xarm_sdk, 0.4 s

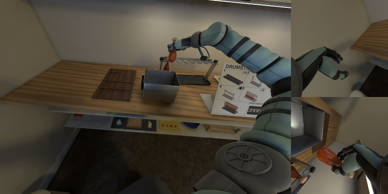R 585 -444 1177, 81 -25 -53, 32 95 4, 22, tips 12 21 104, 20 58 105, 5 53 105. L 461 274 1182, 25 2 -97, -71 -68 -20, 36, tips 13 -15 104, 20 -64 105, 5 -64 105. Base. Head -27 36. Camera 150 -40 1348, 62 -37 -69, -45 -89 7
right.set_servo_cartesian([584.9, -444.4, 1176.7, 176.1, 57.9, 158.1])
right.set_gripper_position(235)
right.move_thumb(12.5, 20.8, 104.3)
right.move_index(20.0, 58.0, 105.3)
right.move_middle(4.8, 53.4, 105.0)
left.set_servo_cartesian([461.3, 274.0, 1182.2, -168.2, -9.0, -48.0])
left.set_gripper_position(381)
left.move_thumb(12.7, -15.0, 104.1)
left.move_index(20.1, -63.7, 104.9)
left.move_middle(5.2, -63.6, 104.9)
base.move(0.0, 0.0, 0.0)
head.move(-26.9, 35.9)

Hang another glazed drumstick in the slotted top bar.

right.set_servo_cartesian([610.1, -523.1, 1113.4, 176.3, 58.0, 158.1])
right.set_gripper_position(77)
right.move_thumb(14.2, 38.7, 99.3)
right.move_index(19.2, 47.3, 102.4)
right.move_middle(4.6, 47.0, 102.7)
left.set_servo_cartesian([461.7, 273.2, 1182.3, -168.2, -9.0, -48.0])
left.set_gripper_position(382)
left.move_thumb(13.2, -14.9, 104.2)
left.move_index(20.2, -64.2, 105.3)
left.move_middle(4.9, -63.4, 105.0)
base.move(0.0, 0.3, 0.0)
